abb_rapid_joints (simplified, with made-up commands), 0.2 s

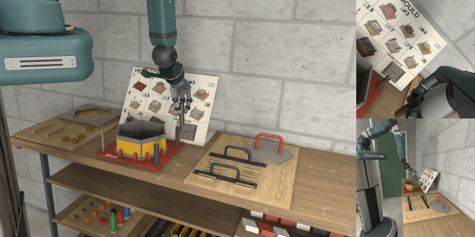R joints -33 57 116 -30 -6, 471 282 198, 4 -5 -100, 78 62 0, 9, tips 15 34 124, 22 58 126, 4 57 125. Torso joints 965. Base. Camera 89 -681 553, 34 87 -35, 94 -35 3
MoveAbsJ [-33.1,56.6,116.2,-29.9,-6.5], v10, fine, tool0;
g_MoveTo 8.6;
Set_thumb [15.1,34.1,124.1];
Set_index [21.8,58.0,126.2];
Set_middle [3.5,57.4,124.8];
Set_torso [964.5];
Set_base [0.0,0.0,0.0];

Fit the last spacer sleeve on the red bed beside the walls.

MoveAbsJ [-39.7,55.9,119.2,-31.9,-5.2], v300, fine, tool0;
g_MoveTo 0.0;
Set_thumb [16.9,44.7,120.8];
Set_index [20.1,49.4,123.3];
Set_middle [3.9,54.4,123.4];
